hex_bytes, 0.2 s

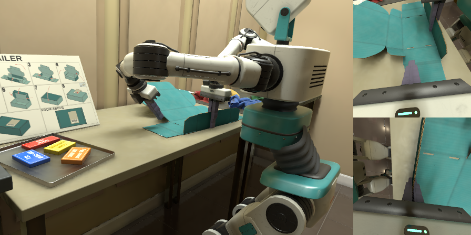R 176 319 1100, -1 100 1, -70 -1 71, 2. L -48 282 1045, 46 75 47, 71 0 -70, 0. Base. Camera 334, 2 26 97, 100 -8 0

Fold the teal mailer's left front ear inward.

800800800800800800FF77C6A597EB7FF7797F8FFF800800800
